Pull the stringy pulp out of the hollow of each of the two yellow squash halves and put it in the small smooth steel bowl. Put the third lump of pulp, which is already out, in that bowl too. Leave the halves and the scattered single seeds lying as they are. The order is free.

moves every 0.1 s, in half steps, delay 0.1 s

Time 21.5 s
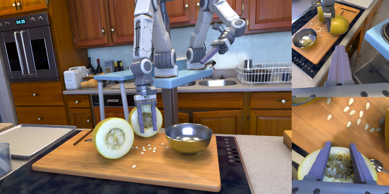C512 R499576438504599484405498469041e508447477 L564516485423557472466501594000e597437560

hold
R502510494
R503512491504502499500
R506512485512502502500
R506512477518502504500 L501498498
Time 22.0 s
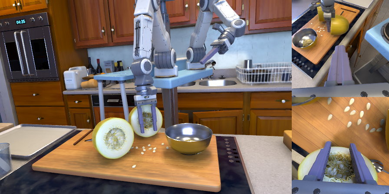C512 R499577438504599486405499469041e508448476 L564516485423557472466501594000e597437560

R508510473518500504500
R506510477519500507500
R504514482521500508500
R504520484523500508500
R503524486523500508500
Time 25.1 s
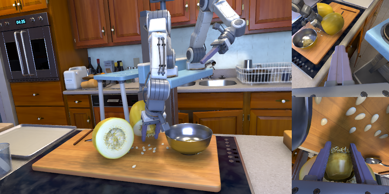C512 R499583438484586549405500470062e516473454 L564516484423557472466500594000e597437560

hold
R499502502500500500500
hold
hold
hold
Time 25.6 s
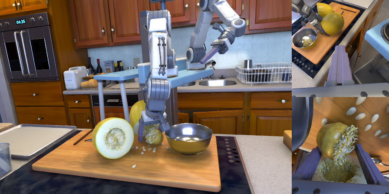C512 R499583438484586549405500470068e516473454 L564516484423557472466500594000e597437560

hold
hold
hold
hold
hold
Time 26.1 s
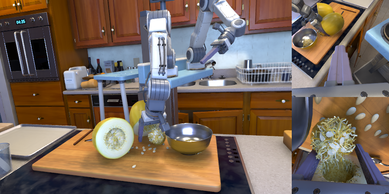C512 R499583438484586549405500470068e516473454 L564516484423557472466500594000e597437560

R500502500
L496504499
L486510497499504504500
L467524496499508508500
L445542493497514514500
L422560491498518518500
L404574488496522522500
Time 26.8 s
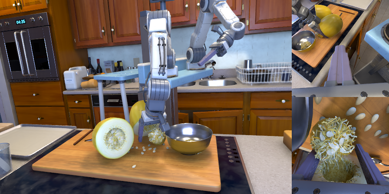C512 R499583438484586549405500470068e516474454 L559520484419554475470500595000e597441554

L394582487497524525500
L390586485497526526500
L390586485495528526500
L390586487495528526500
L389586489495526526500
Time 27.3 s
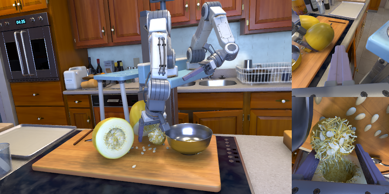C512 R499583438484586549405500470068e516473454 L538536481408539489488498599000e591459534

L388584491495522524500
L387580495497518520500
L385574500497512514500
L385568505499508508500
L384564509
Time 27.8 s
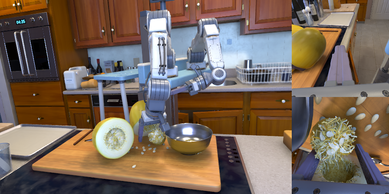C512 R499583438484586549405500470068e516473454 L515552480403525502502500600000e579479522

L383560512499502502500
L382560514
R499500502496500499500 L387556512
R499498502489500496500 L395548506
R499496504483500494500 L410536501
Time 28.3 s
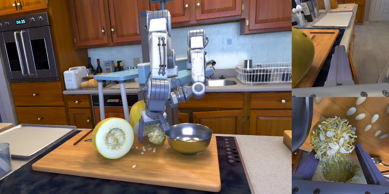C512 R499583438484586548405500470068e516472455 L492564482403524504504500600000e564491521

R498494506479500494500 L430526498
R498496506477500494500 L453516495
R500496506475500493500 L474508497
R500498506479500492500
R500502506485500494500
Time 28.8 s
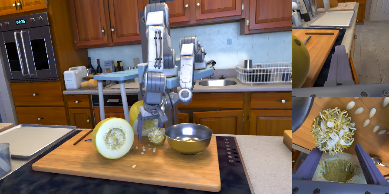C512 R499582438488593535405499470068e514464460 L481568481403524503504500600000e558496522

hold
hold
hold
hold
R499506502491500497506
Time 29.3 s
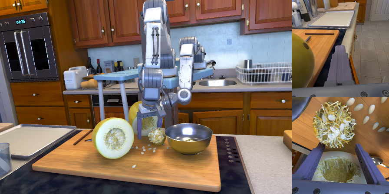C512 R499581439490594531405500470068e514462461 L480568482403524503503500600000e558496522

R499504504482500496500
R497502508475500493500
R498502510473502492506
R497504514476502491500
R495504519479500492500
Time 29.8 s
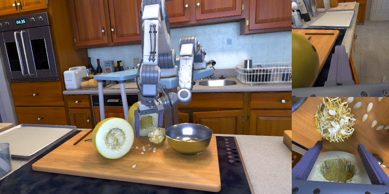C512 R498580440493598520405499470080e512456467 L480568482403524503503500600000e558496522

R494506523483500494500
R494508523486500497500 L499500497
R497508509 L502500490
R502510494 L505500481
R504512482 L506500472
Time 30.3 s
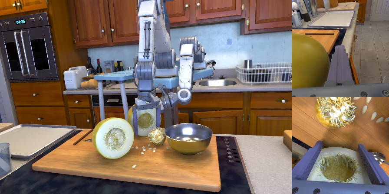C512 R497579443496599510405499470080e510452471 L480568481403524503503500600000e558496522

R507512475 L507500470
R505512474 L505500468
R506510472502500501500 L508502467
R505510474 L509502465
R505510474 L508500467
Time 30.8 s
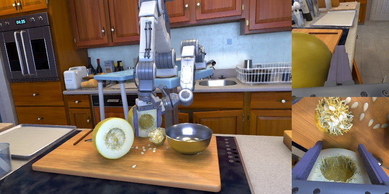C512 R498579438496599510405499470080e511454469 L481568476403524503504500600000e560500521

R504510482
L504498484
hold
hold
L500500500
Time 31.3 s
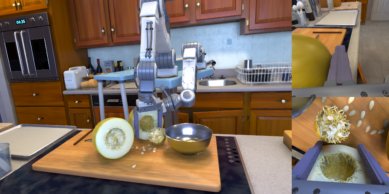C512 R498579435496599511405499470080e511455468 L482568472403524503503500600000e561503520

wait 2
R502510501492500497500 L504498508
R502508501485500494500 L506496517
R501506503479500492500 L516492525
R501504503477500492500 L528488527
R499504502477500492500 L555480518
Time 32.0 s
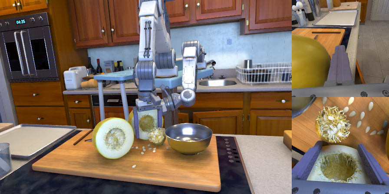C512 R499579435498600503405499470080e510452471 L484568475403524503503500600000e561498521

R498504506479500494500 L582472509
R498502506 L603462497
R501500504 L613458493
R501498503 L620456493
R502494501 L623456496
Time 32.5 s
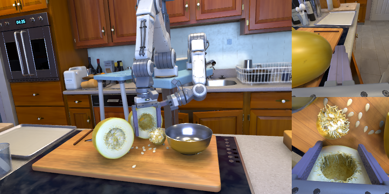C512 R498577436501600494405499470080e509449474 L501561475403524503503500600000e573489520

R510492497 L625452503
R518490492 L626448512
R529492485502500501500 L625446520
R534494478506500500500 L624444526
R534502472510502502500 L626444529
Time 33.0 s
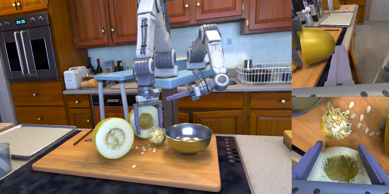C512 R501576434501600493405499470080e511449474 L526552476403524503503500600000e589479522

R528510470512502502500 L626444529
R521522472510500502500 L626444529
R515528476 L624444528
R509532482 L617446528
R505528487 L607452527
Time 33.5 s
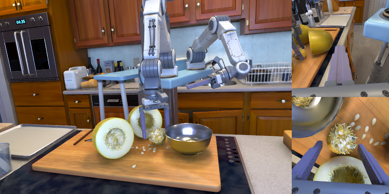C512 R506579429500600500405500470080e514454468 L551540482403524503503500600000e603470528

R503520491 L584462520
L560474516
L535484509
hold
hold
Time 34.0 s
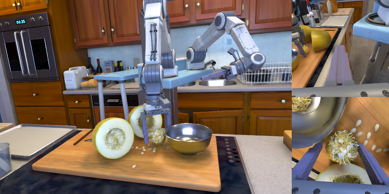C512 R507582427500600500405500470080e514456466 L565534485403524503503500600000e610467532

hold
hold
R500500500500500500496
R501500498
R501500496500500500496
